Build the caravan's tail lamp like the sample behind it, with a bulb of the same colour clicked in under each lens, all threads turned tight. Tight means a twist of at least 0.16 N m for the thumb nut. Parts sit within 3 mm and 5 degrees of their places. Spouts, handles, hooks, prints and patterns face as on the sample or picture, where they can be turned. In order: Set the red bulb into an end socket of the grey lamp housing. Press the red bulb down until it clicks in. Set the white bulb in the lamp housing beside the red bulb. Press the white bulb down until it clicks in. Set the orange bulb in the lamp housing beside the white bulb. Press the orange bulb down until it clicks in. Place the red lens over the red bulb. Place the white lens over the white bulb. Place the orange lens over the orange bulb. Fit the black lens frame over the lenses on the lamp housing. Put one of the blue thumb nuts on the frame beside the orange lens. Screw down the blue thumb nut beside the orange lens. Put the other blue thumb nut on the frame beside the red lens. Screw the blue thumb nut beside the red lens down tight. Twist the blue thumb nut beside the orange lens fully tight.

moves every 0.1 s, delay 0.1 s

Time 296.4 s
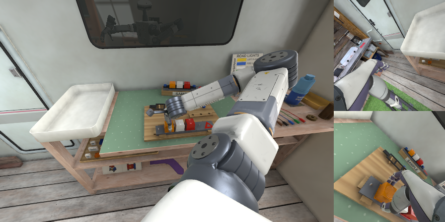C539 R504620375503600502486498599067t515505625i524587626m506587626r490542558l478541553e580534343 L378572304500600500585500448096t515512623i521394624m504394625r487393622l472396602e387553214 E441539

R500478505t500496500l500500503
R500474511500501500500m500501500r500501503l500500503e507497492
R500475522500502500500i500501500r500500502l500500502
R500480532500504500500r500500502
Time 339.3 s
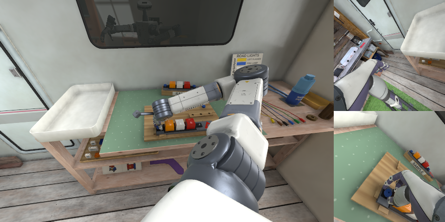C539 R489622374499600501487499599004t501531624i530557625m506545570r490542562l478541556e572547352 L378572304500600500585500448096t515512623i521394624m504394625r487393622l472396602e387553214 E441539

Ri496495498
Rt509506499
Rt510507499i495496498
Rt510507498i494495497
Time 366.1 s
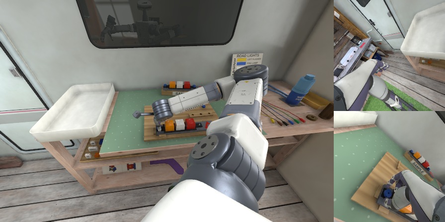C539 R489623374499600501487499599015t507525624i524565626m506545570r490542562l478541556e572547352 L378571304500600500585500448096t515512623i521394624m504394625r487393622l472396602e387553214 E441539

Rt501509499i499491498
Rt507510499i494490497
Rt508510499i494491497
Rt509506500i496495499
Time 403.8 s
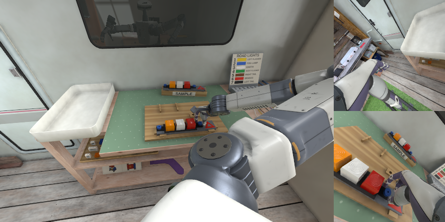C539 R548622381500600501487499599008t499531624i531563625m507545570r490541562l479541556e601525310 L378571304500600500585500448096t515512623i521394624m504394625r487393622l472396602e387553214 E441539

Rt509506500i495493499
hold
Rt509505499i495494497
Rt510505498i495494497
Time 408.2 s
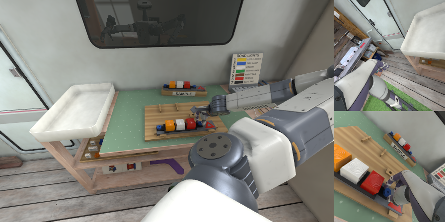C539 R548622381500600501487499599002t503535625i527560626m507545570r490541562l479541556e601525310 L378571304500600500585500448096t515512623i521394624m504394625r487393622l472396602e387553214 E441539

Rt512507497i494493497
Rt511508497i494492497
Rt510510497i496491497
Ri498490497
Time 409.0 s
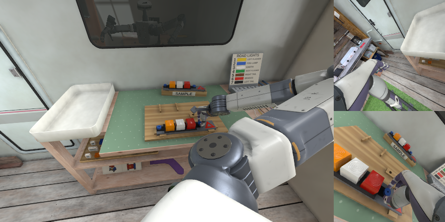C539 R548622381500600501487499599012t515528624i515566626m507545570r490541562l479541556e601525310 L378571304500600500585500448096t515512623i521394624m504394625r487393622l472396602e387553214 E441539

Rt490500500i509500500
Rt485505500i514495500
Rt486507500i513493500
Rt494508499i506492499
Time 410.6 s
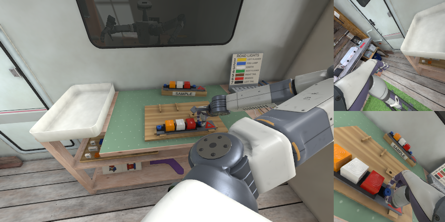C539 R548622381500600501487499599009t510531625i519564626m507545570r490541562l479541556e601525310 L378571304500600500585500448096t515512623i521394624m504394625r487393622l472396602e387553214 E441539

Rt503498500i498502500
Rt502496500i499504500
Rt500497499i501503499
Rt493499499i507501499
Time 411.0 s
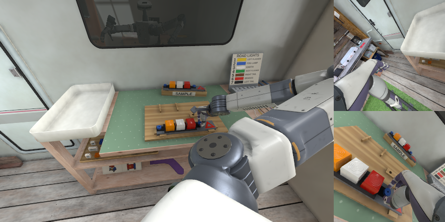C539 R548622381500600501487499599013t516527625i515567626m507545570r490541562l479541556e601525310 L378571304500600500585500448096t515512623i521394624m504394625r487393622l472396602e387553214 E441539

Rt487503500i513497500
Rt485507500i514494500
Rt491508500i509493500
Rt498509499i501492499
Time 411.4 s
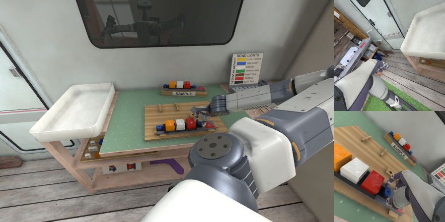C539 R548622381500600501487499599013t506527624i525567625m507545570r490541562l479541556e601526310 L378571304500600500585500448096t515512623i521394624m504394625r487393622l472396602e387553214 E441539

Rt506510499i496490498
Rt508510499i494490498
Rt508506500i495493499
Rt508505500i495494498
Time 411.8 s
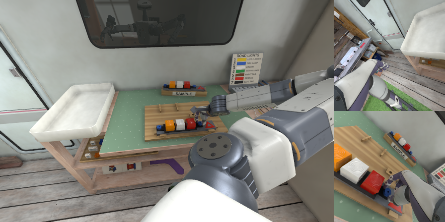C539 R548622381500600501487499599000t502536624i528558625m507545570r490541562l479541556e601526310 L378571304500600500585500448096t515512623i521394624m504394625r487393622l472396602e387553214 E441539

Rt509505499i495494497
Rt510506498i495494497
Rt511506498i494494497
Rt511507497i494493497
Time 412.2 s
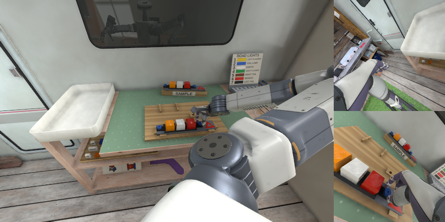C539 R548622381500600501487499599004t504534624i525560625m507545570r490541562l479541556e601525310 L378571304500600500585500448096t515512623i521394624m504394625r487393622l472396602e387553214 E441539

Rt510508497i494492497
Rt509510497
hold
Rt503499500i498502500
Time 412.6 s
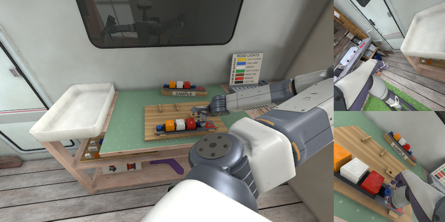C539 R548622381500600501487499599009t513530624i516564625m507545570r490541562l479541556e601526310 L378571304500600500585500448096t515512623i521394624m504394625r487393622l472396602e387553214 E441539

Rt502496500i498505500
hold
Rt496498500i504502500
Rt489501500i511499500
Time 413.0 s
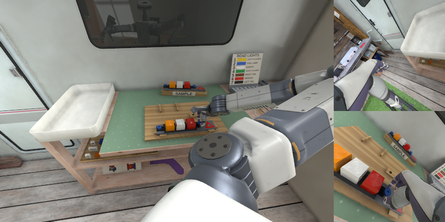C539 R548622381500600501487499599014t516527624i515568625m507545570r490541562l479541556e601526310 L378571304500600500585500448096t515512623i521394624m504394625r487393622l472396602e387553214 E441539

Rt484505500i514495500
Rt487507500i512493500
Rt495508499i504492499
Rt504510499i498491498
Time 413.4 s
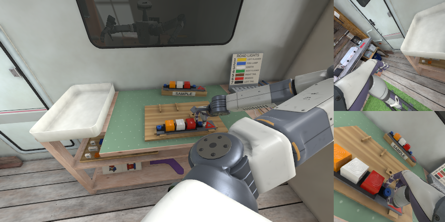C539 R548622381500600501487499599011t502529625i527565626m507545570r490541562l479541556e601526310 L378571304500600500585500448096t515512623i521394624m504394625r487393622l472396602e387553214 E441539

Rt508511499i494490498
Rt509507500
hold
Rt509506499i495494497
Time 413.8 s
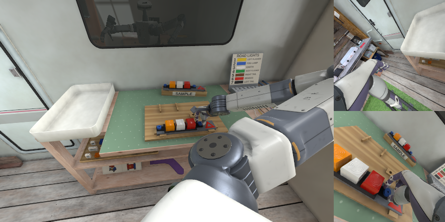C539 R548622381500600501487499599002t502535625i528559626m507545570r490541562l479541556e601525310 L378571304500600500585500448096t515512623i521394624m504394625r487393622l472396602e387553214 E441539

Rt510506498
Rt511506498i494494497
Rt512507497i494493497
Rt512508497i493492497
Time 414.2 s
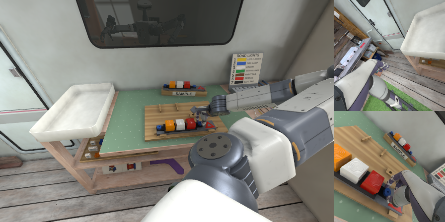C539 R548622381500600501487499599005t505533624i524562625m507545570r490541562l479541556e601525310 L378571304500600500585500448096t515512623i521394624m504394625r487393622l472396602e387553214 E441539

Rt510509497i494491497
Rt508510497
Rt503500500i498500500
Rt502497500i500503500
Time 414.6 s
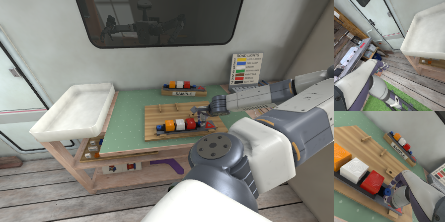C539 R548622381500600501487499599009t515530624i515564625m507545570r490541562l479541556e601526310 L378571304500600500585500448096t515512623i521394624m504394625r487393622l472396602e387553214 E441539

Rt501496500i499504500
Rt499497500i502503500
Rt491500500i507501500
Rt485504500i513496500
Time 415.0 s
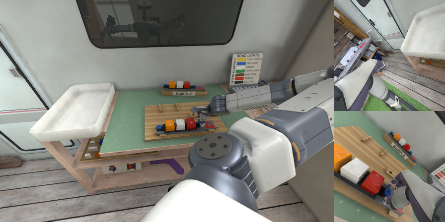C539 R548622381500600501487499599015t515526624i516568625m507545570r490541562l479541556e601526310 L378571304500600500585500448096t515512623i521394624m504394625r487393622l472396602e387553214 E441539

Rt485507500i514493500
Rt492508499i508493499
Rt501509499i500492499
Rt507510499i495490498
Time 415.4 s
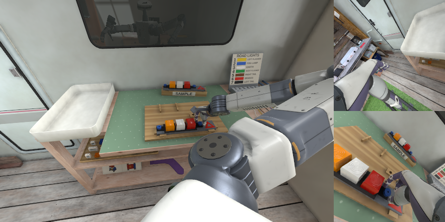C539 R548622381500600501487499599006t499532624i531562625m507545570r490541562l479541556e601526310 L378571304500600500585500448096t515512623i521394624m504394625r487393622l472396602e387553214 E441539

Rt508510499i494490498
Rt508506500i495493498
Rt509505499i496494497
Rt510505499i495494497
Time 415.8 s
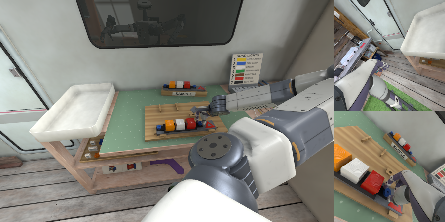C539 R548622381500600501487499599001t502535624i527559626m507545570r490541562l479541556e601525310 L378571304500600500585500448096t515512623i521394624m504394625r487393622l472396602e387553214 E441539

Rt511506498i495494497
Rt511506498i494494497
Rt511507497i493493497
Rt511509497i494492497
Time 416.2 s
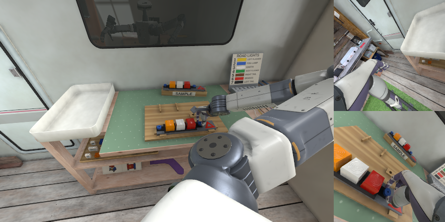C539 R548622381500600501487499599007t508532624i522563625m507545570r490541562l479541556e601525310 L378571304500600500585500448096t515512623i521394624m504394625r487393622l472396602e387553214 E441539

Rt510510497
Ri499490498
Rt504499500i499502500
Rt502496500i499504500
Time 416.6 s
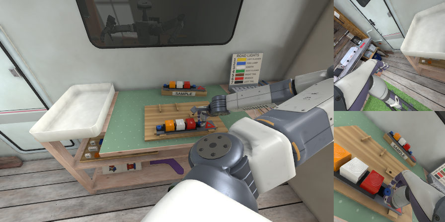C539 R548622381500600501487499599010t515530624i515565626m507545570r490541562l479541556e600526310 L378571304500600500585500448096t515512623i521394624m504394625r487393622l472396602e387553214 E441539

Rt500496500
Rt494498500i505502500
Rt487502500i511498500
Rt484506500i514494500
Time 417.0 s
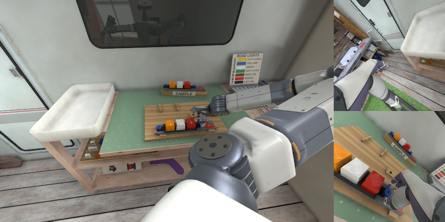C539 R548622381500600501487499599016t512526624i518568625m507545570r490541562l479541556e601526310 L378571304500600500585500448096t515512623i521394624m504394625r487393622l472396602e388553214 E441539

Rt489508499i510492499
Rt497509499i503492499
Rt505510499i497491498
Rt508510499i494490498
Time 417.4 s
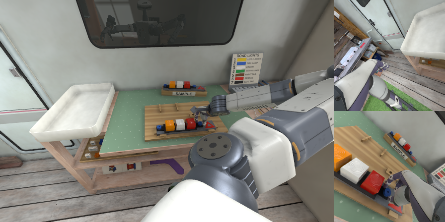C539 R548622381500600501487499599002t500535624i529559625m507545570r490541562l479541556e601526310 L378571304500600500585500448096t515512623i521394624m504394625r487393622l472396602e387553214 E441539

Rt509506500i496493498
Ri496494498
Rt509505499i495494497
Rt510505498i494494497
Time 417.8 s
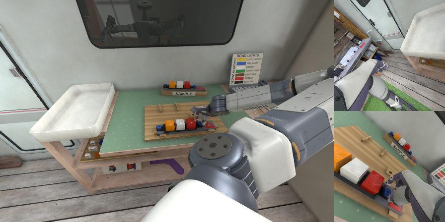C539 R548622381500600501487499599001t503535624i527559625m507545570r490541562l479541556e601525310 L378571304500600500585500448096t515512623i521394624m504394625r487393622l472396602e387553214 E441539

Rt511506498i494494497
Rt511507497i494493497
Rt511508497i495492497
Rt510509497i496491497
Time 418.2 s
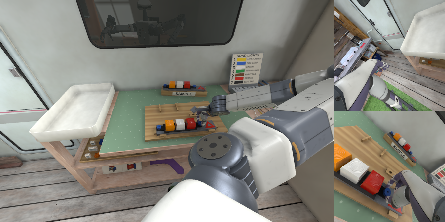C539 R548622381500600501487499599008t509531624i520563625m507545570r490541562l479541556e601525310 L378571304500600500585500448096t515512623i521394624m504394625r487393622l472396602e387553214 E441539

Rt508510497
Rt504500500i498501500
Rt503497500i499504500
Rt502496500i499505500
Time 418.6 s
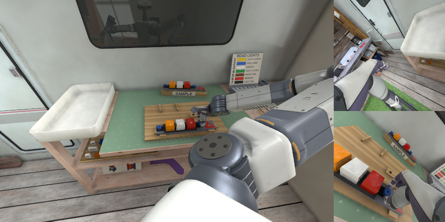C539 R548622381500600501487499599010t515529624i516564625m507545570r490541562l479541556e601526310 L378571304500600500585500448096t515512623i521394624m504394625r487393622l472396602e387553214 E441539

Rt497497500i502503500
Rt490500500i509500500
Rt485505500i514495500
Rt486508500i513493500
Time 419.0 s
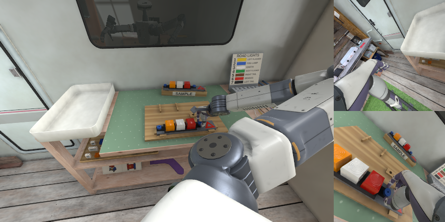C539 R548622381500600501487499599015t509526624i522568625m507545570r490541562l479541556e601526310 L378571304500600500585500448096t515512623i521394624m504394625r487393622l472396602e387553214 E441539

Rt494508500i506492500
Rt502509499i498491498
Rt507510499i494490498
Rt509507499
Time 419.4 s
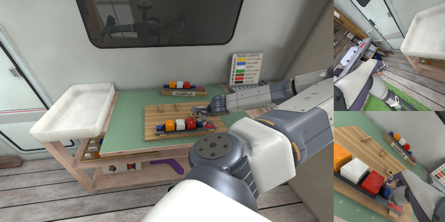C539 R548622381500600501487499599001t501535624i529559625m507545570r490541562l479541556e601526310 L378571304500600500585500448096t515512623i521394624m504394625r487393622l472396602e387553214 E441539

Ri496493498
Rt509506499i495494497
Rt509506499i494494497
Rt510506498i494494497
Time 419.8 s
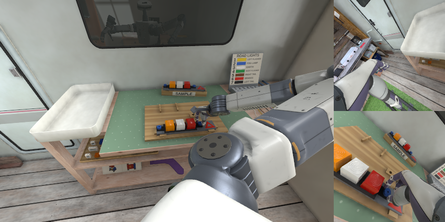C539 R548622381500600501487499599003t503534624i527560625m507545570r490541562l479541556e601526310 L378571304500600500585500448096t515512623i521394624m504394625r487393622l472396602e387553214 E441539

Rt510507497i494493497
Rt510508497i494492497
Rt510509497i495491497
R500500500
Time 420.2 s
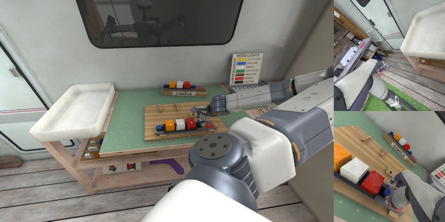C539 R548622381500600501487499599009t511530624i518564625m507545570r490541562l479541556e601526310 L378571304500600500585500448096t515512623i521394624m504394625r487393622l472396602e387553214 E441539

Rt504500500i498500500
Rt502498500i499503500
Rt502496500i499505500
Rt499497500i500504500
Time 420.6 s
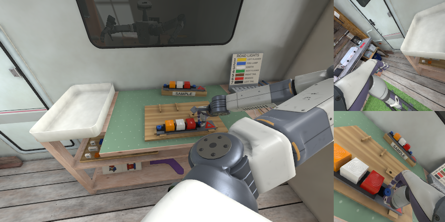C539 R548622381500600501487499599012t515528624i515566625m507545570r490541562l479541556e601526310 L378571304500600500585500448096t515512623i521394624m504394625r487393622l472396602e387553214 E441539

Rt493499500i506501500
Rt486503500i512497500
Rt485507500i514493500
Rt490508499i509492499
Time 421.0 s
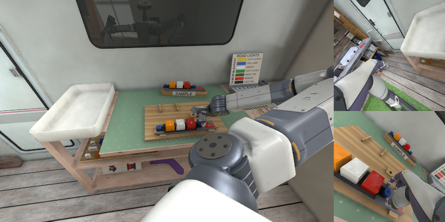C539 R548622381500600501487499599013t506527625i524567626m507545570r490541562l479541556e601526310 L378571304500600500585500448096t515512623i521394624m504394625r487393622l472396602e387553214 E441539

Rt499509499i502492499
Rt506510499i496491498
Rt508510499i494490498
Rt508506500i495493498
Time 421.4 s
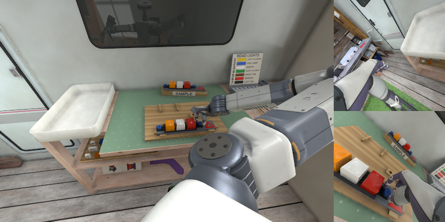C539 R548622381500600501487499599001t501536624i529559625m507545570r490541562l479541556e601526310 L378571304500600500585500448096t515512623i521394624m504394625r487393622l472396602e387553214 E441539

Rt509505499i496494498
Ri495494498
Rt511506498i495494497
Rt511506498i494494497
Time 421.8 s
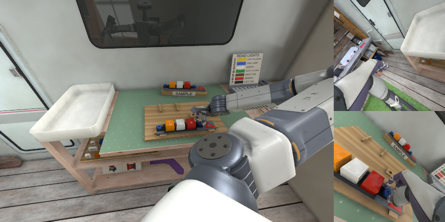C539 R548622381500600501487499599003t503534624i526560626m507545570r490541562l479541556e601526310 L378571304500600500585500448096t515512623i521394624m504394625r487393622l472396602e387553214 E441539

Rt512507498i494493497
Rt511509497i494492497
Rt510510497
Rt509511497i498491497
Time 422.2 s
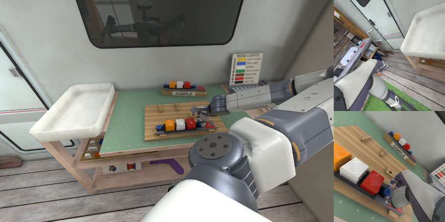C539 R548622381500600501487499599009t511530624i517564625m507545570r490541562l479541556e601526310 L378571304500600500585500448096t515512623i521394624m504394625r487393622l472396602e387553214 E441539

Rt504499500i498501500
Rt503496500i499504500
Rt501496500i499504500
Rt496498500i504502500
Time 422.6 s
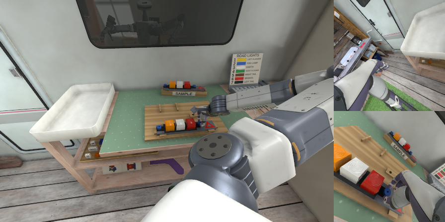C539 R548622381500600501487499599012t515528624i515566625m507545570r490541562l479541556e601526310 L378571304500600500585500448096t515512623i521394624m504394625r487393622l472396602e387553214 E441539

Rt488501500i510499500
Rt484506500i514495500
Rt487508500i512493500
Rt496509499i505492499
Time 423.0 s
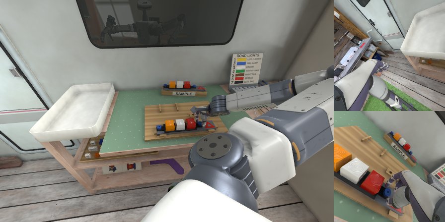C539 R548622381500600501487499599011t502529625i527565626m507545570r490541562l479541556e601526310 L378571304500600500585500448096t515512623i521394624m504394625r487393622l472396602e387553214 E441539

Rt504510499i498491498
Rt508510499i494490498
Rt509506500
Ri495494498
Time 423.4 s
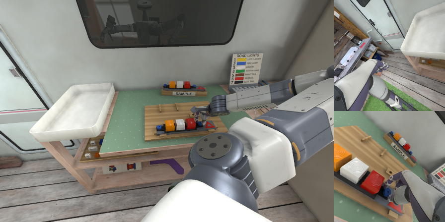C539 R548622381500600501487499599000t502536624i528558625m507545570r490541562l479541556e601526310 L378571304500600500585500448096t515512623i521394624m504394625r487393622l472396602e387553214 E441539

Rt509505499
Rt510505498i495494497
Rt510506498i494494497
Rt511507497i493494497
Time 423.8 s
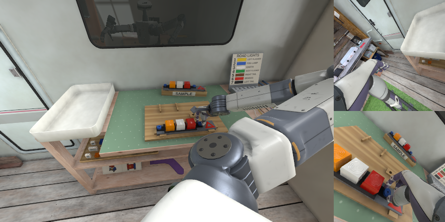C539 R548622381500600501487499599004t505533624i525561625m507545570r490541562l479541556e601526310 L378571304500600500585500448096t515512623i521394624m504394625r487393622l472396602e387553214 E441539

Rt511508497i494493497
Rt510509497i495492497
Rt509510497
Rt505500500i498501500
